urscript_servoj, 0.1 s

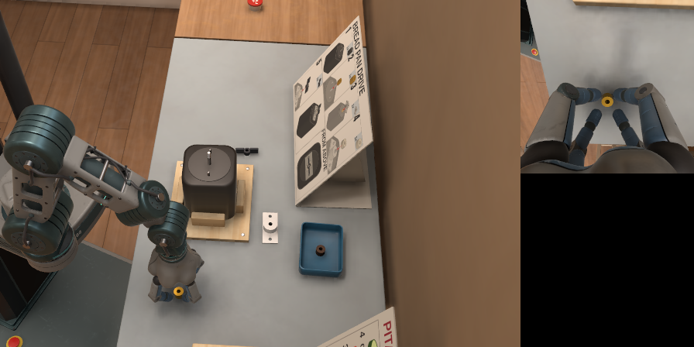R joints 39 -54 7 135 0 39 37, 450 -35 34, -1 0 -100, 93 -37 0, 36, tips 0 -27 157, 27 0 158, 0 27 157, -27 0 158. Torso joints 511. Base. Camera 860 -593 1360, -22 56 -80, 91 41 3
servoj([0.6835, -0.9452, 0.1202, 2.3544, 0.0007, 0.6732, 0.6413])
rq_move(198)
set_thumb([0.000, -0.027, 0.157])
set_index([0.027, 0.000, 0.158])
set_middle([0.000, 0.027, 0.157])
set_ring([-0.027, 0.000, 0.158])
set_torso([0.511])
set_base([0.000, 0.000, 0.0000])

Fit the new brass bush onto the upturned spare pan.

servoj([0.6813, -0.9431, 0.1550, 2.3700, 0.0016, 0.6165, 0.6406])
rq_move(197)
set_thumb([0.000, -0.028, 0.158])
set_index([0.028, 0.000, 0.157])
set_middle([0.000, 0.028, 0.157])
set_ring([-0.028, 0.000, 0.158])
set_base([0.000, 0.000, 0.0001])
